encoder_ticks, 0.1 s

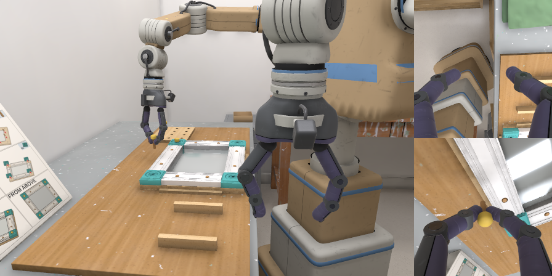R joints 96 23 -108 77 -66 8 19, 481 -202 109, 9 13 -99, -60 80 5, 3, tips 0 -9 146, 0 11 146. L joints 120 50 -124 115 -72 12 -52, 356 349 169, 0 0 -100, 92 -40 0, 58, tips 0 38 146, 0 -37 146. Torso joints 529. Base. Camera 540 641 374, -24 -92 -30, -96 26 -3
3143,2312,814,2927,1297,2142,2267,3,0,-9,146,0,11,146,3411,2616,639,3351,1226,2182,1453,58,0,38,146,0,-37,146,529,0,0,2048

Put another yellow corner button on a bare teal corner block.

3128,2211,826,2844,1292,2153,2291,0,0,2,141,0,-5,139,3411,2616,639,3351,1226,2183,1452,58,0,37,146,0,-37,146,529,0,0,2048
